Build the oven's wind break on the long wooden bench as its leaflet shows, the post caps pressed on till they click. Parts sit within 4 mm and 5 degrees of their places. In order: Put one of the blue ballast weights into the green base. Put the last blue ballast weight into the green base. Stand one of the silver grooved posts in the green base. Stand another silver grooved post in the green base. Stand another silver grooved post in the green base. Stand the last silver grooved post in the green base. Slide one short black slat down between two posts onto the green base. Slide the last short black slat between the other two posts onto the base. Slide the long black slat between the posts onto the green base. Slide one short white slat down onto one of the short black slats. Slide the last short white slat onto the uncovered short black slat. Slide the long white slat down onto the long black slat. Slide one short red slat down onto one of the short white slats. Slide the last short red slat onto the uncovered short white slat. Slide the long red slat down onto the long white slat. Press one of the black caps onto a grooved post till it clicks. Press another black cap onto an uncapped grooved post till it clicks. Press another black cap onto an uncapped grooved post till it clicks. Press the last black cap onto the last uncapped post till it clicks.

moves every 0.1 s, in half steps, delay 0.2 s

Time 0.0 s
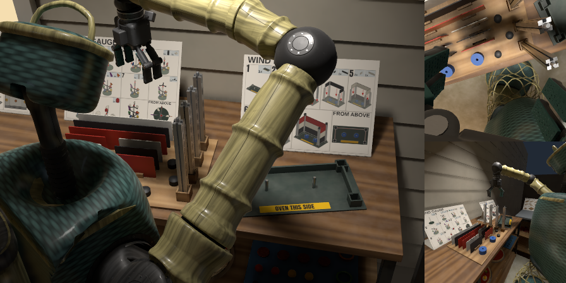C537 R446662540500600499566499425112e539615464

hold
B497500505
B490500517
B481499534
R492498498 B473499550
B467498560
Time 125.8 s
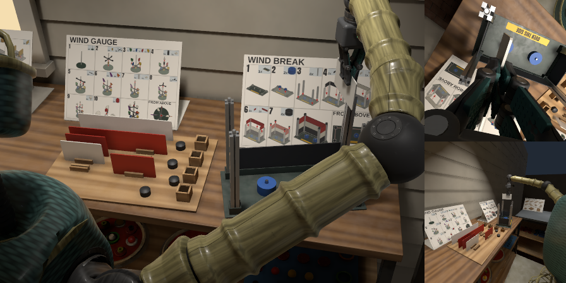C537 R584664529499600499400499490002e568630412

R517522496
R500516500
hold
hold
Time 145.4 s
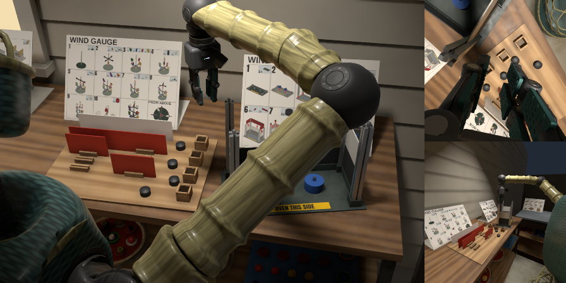C537 R482682542500600499412499453026e548619442

R423550565502470499500
R423552565503470501500
R423550565501470502500
R423552565501470502500
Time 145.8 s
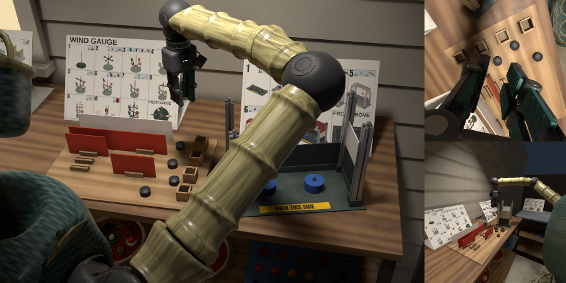C537 R468691555501600498423499436026e537624460

R423550565503470501500
R423550565503470501500
R425550564502470499500
R425552564502472499500
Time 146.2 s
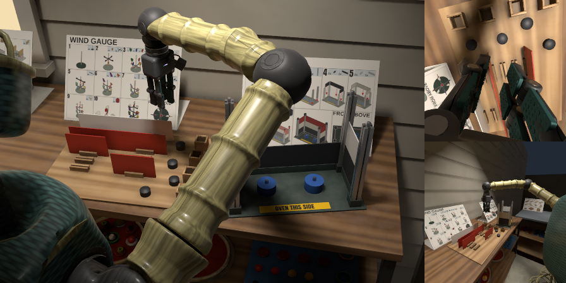C537 R450703571500600498441499419026e524632477

R423550565503470501500
R423550565503470501500
R425550564502470499500
R427550563502470499500
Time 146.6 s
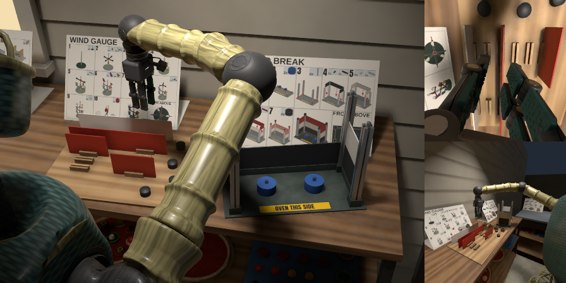C537 R435712583500600499458499409026e508642491

R436546555503474501500
R449544546503480501500
R470536527503488501500
R488530511
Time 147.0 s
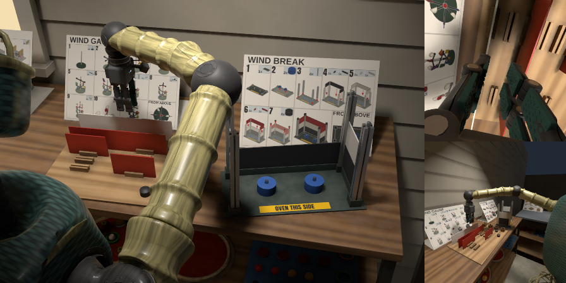C537 R421722595500600499478499403026e492652501

R499516503
R501506502
hold
hold
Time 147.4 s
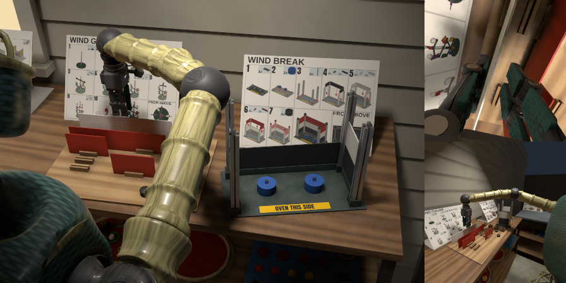C537 R418727598500600499481499402026e490655502

R502512499500500500495
R502524499
R500538500
R500542500
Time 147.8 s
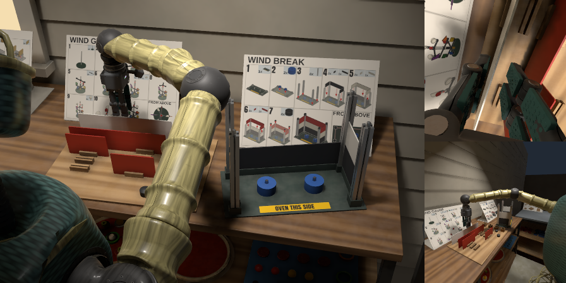C537 R418730598500600499481499402021e490656503

R500540500
R500530500
R500516500
hold
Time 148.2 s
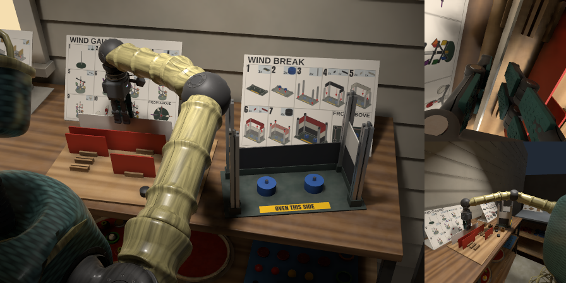C537 R418738598500600499481499402021e490660504

hold
R500498500500500500479
hold
hold
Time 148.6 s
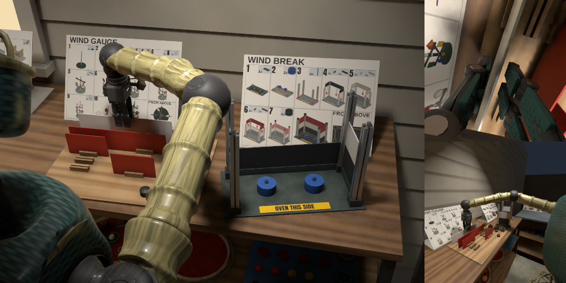C537 R418739598500600499481499402020e490661504

hold
hold
hold
R499486498
R500470500
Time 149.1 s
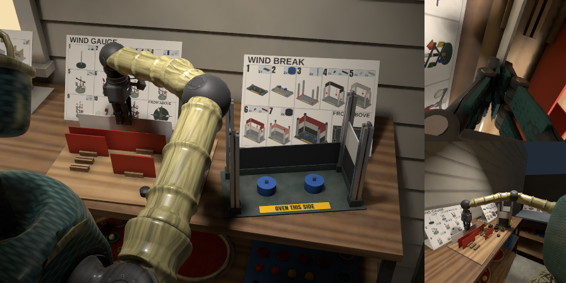C537 R418739598500600499481499402003e490661504

R505442497
R514422493
R544418483500498500500
R570428472500496500500
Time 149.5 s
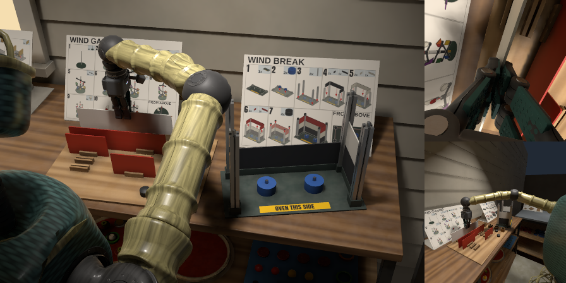C537 R419728597501600500481500402003e492655502

R590442466498494501500
R594448464498494501500
R594452464500496500500
R595450463499496498500
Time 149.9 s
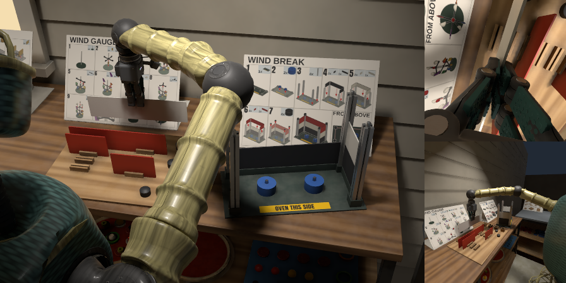C537 R439714590500600500485500401003e507647494

R595452463497494499500
R594452464
R594452464500496500500
R595450463500494500500
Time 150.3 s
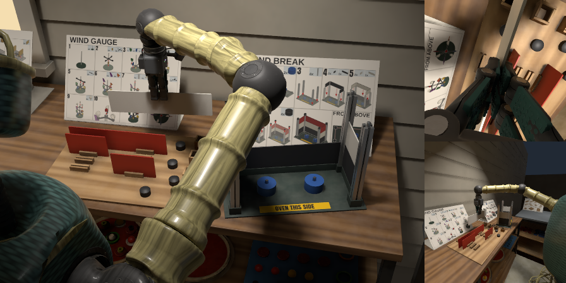C537 R459704582500600499489499401003e523642483

R597450462499494498500
R595452463499496498500
R594452464497496499500
R594452464498494501500
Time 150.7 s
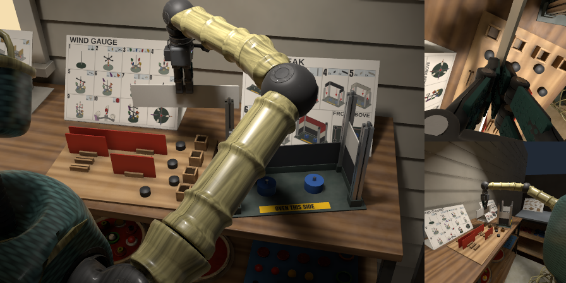C537 R479694574501600500493500400003e537637470

R594450464500494500500
R594452464500496500500
R594450464499496498500
R594450464499496498500
